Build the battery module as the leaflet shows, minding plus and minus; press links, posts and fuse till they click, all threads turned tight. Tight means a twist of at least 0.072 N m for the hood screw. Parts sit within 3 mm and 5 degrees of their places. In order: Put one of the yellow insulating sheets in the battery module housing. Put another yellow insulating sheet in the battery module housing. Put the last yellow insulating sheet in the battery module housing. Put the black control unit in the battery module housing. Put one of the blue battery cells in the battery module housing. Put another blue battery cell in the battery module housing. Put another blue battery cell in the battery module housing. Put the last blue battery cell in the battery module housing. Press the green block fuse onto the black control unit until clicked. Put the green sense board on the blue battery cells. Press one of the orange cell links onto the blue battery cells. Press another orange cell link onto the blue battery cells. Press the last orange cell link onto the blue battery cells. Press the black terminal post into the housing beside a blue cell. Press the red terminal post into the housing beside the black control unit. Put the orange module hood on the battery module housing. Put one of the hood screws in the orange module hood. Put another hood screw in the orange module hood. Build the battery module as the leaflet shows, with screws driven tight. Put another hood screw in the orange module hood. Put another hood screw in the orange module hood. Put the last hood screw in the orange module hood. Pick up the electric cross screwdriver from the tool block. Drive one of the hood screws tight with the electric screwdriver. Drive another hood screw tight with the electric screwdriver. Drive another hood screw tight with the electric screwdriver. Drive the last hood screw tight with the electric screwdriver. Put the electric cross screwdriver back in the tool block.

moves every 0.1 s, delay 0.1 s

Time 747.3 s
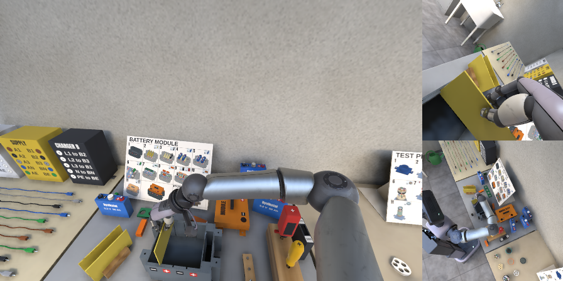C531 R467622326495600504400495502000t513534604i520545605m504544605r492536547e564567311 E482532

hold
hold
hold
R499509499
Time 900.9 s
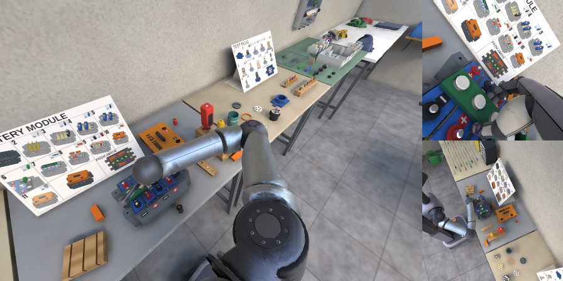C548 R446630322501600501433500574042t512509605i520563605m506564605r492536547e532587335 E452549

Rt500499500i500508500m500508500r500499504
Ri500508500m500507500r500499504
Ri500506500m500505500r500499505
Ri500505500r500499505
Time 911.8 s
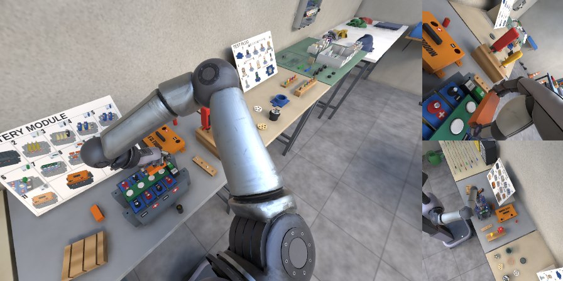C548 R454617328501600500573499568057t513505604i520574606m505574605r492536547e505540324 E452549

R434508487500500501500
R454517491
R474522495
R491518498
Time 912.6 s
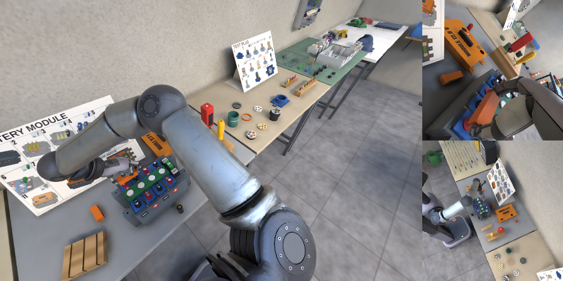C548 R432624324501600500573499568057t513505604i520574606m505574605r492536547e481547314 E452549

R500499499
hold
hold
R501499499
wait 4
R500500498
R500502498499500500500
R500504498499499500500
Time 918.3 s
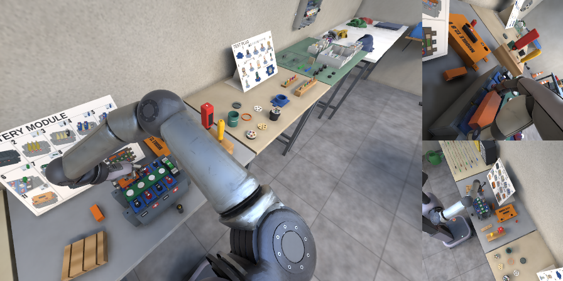C548 R432629324501600499573500569067t512498605i520578605m506578605r492535548e480550314 E452549

Rt500501500r500499505
Rt500502500
hold
hold
R500489499
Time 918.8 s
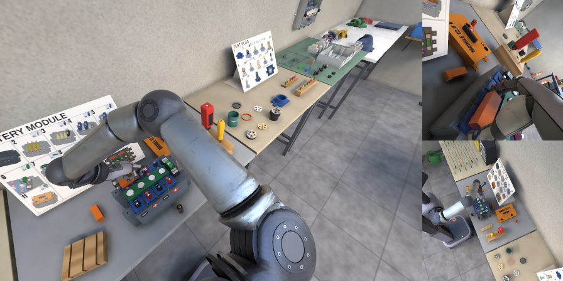C548 R432629324501600499573500569069t512498605i520580605m506580605r492534555e480550314 E452549

R500479499
R500471502500501500500e507487500
R500471505500502500500t500499500i500501500m500501500e507489501
R500479514500505500500e505496503
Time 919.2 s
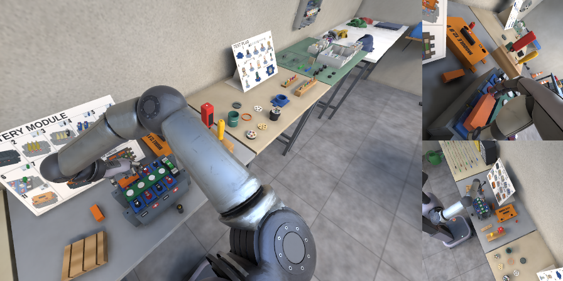C548 R432624324501600499573500569069t512499605i520580605m506580605r492534555e482547314 E452549

R500490522501507500500t500498500i500502500m500502500e503503504
R500505535501511500500
R500518546501514500500t500498500i500502500m500503500
R500530552501516500500m500502500
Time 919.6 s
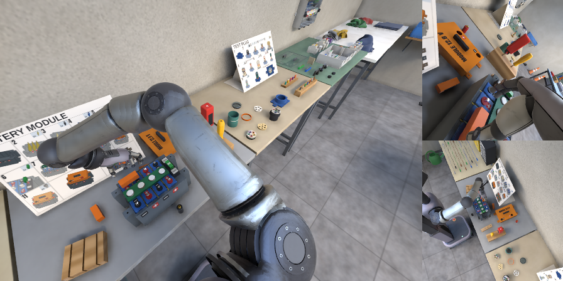C548 R432620331500600499578500563072t512497605i520582605m506581605r492534555e483547315 E452549

R501540551501515500500i500501500
R501549542501513500500t500499500
R501554531501510501500
R500550518
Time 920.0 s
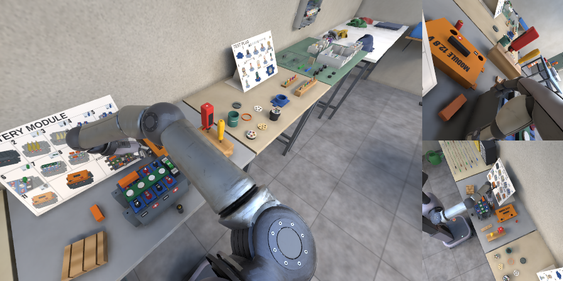C548 R432632348501600500588499548075t512495605i520583605m506583605r492534555e478560316 E452549

R500542509
R500526503501501500500
hold
hold
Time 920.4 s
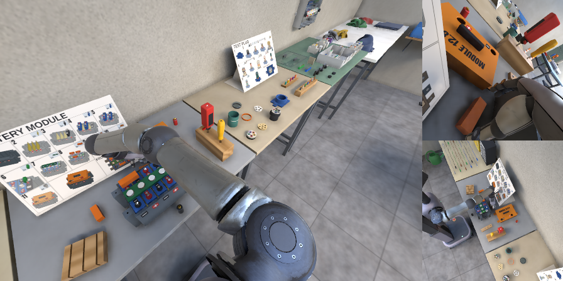C548 R433647353500600500590500543076t512495605i520583605m506583605r492534555e475574314 E452549

hold
hold
R500507498
R500516498500499501500
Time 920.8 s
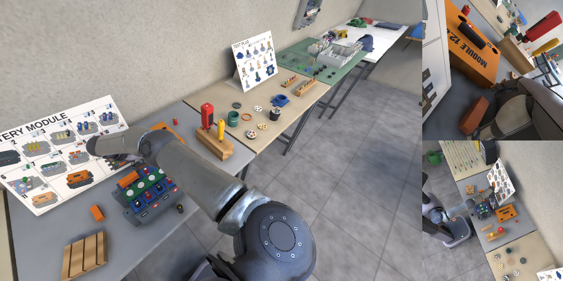C548 R432648353501600500590499543076t512495605i520583605m506583605r492534555e474575314 E452549

R500521498
R500520498
R500513498
hold
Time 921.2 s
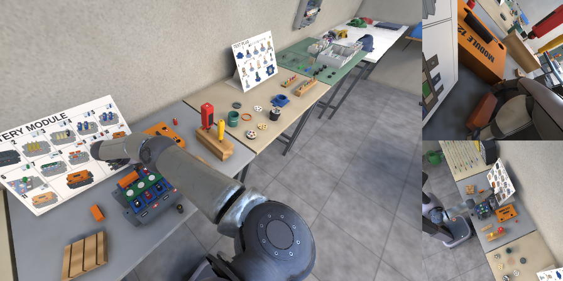C548 R432655353500600500590500544076t512495605i520583605m506583605r492534555e473579312 E452549

hold
Rt500504500i500495500m500496500
Rt500505500i500494500m500495500
Rm500495500
Rt500504500i500495500m500495500
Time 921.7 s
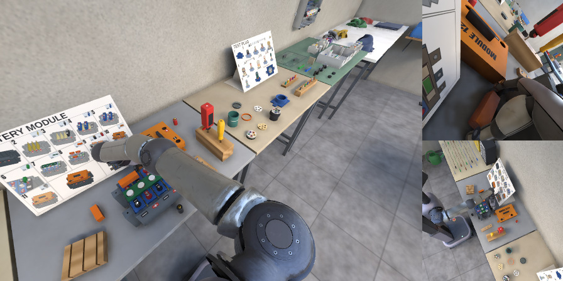C548 R432656353500600500590500544069t512498605i520579605m506580605r492534555e473580312 E452549

R500499499t500504500i500495500m500495500
Rt500504500i500494500m500495500
Rt500504500i500495500m500495500
Rt500499500i500499500m499500500
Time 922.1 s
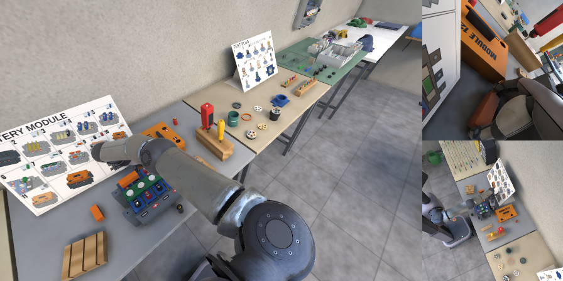C548 R432656353500600500590500544060t512502605i520574605m506574605r492534555e473581312 E452549

Rt500508500i500496500m500497499
Rt501517500i499493500m500494499r500500498
Rt501523499i499490500m500491499
Rt501521499m500491499r500500497
Rt501521499i499488500m500489499
Rr500500498
Rt501521498r500500498
hold
Rr500500498
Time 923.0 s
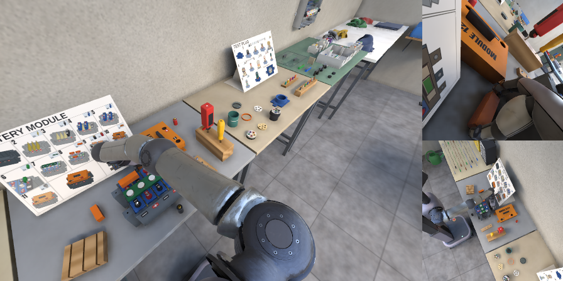C548 R432656353500600500590500544057t512503605i520572606m506573605r492534552e473581312 E452549

R500492499e503496504
R500479499r500500498e506485508
R501459499
R502440498500499500500
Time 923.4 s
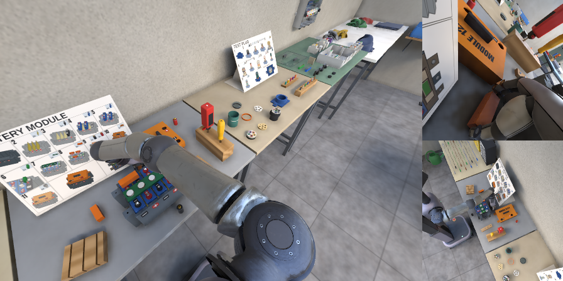C548 R432652353500600500590500544057t512503605i520573606m506573605r492534549e474579313 E452549

R507431491500496500500r500501499
R517433481500490500500e532434517
R527442471500485499500e544435517
R537452462500480500500e550440515
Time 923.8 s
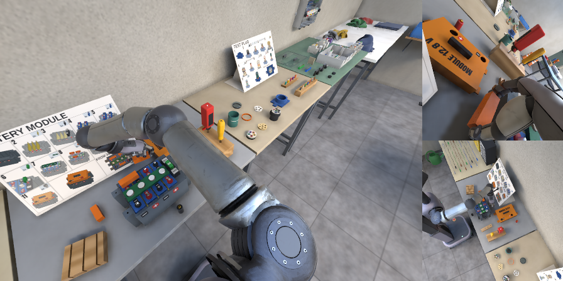C548 R434634351500600500588500548057t512503605i520573606m506573605r492534548e480561317 E452549

R538466460500479500500r500501499e547452510
R529487469500484500500
R516504482499491499500
R506509492
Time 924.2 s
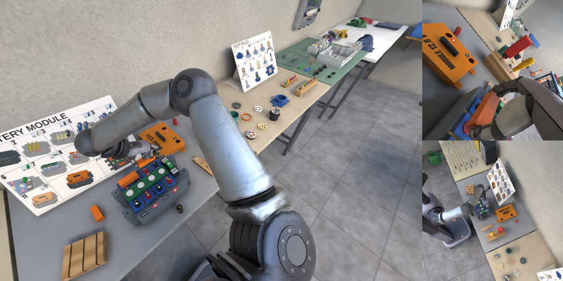C548 R446621339499600501574500567057t512504605i520573606m506573605r492535547e494544322 E452549

hold
R500502499
hold
hold
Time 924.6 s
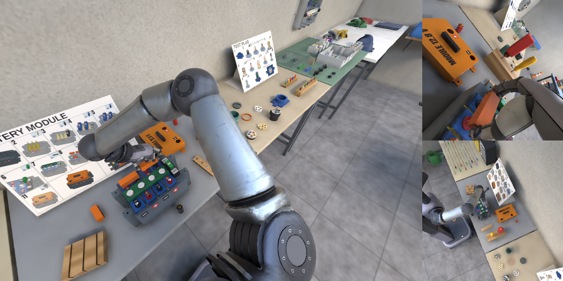C548 R447623338500600500573500568057t512504605i520573606m506573605r492536547e496544322 E452549

hold
R500500499
R500501499
R500502499501501500500
R500503499
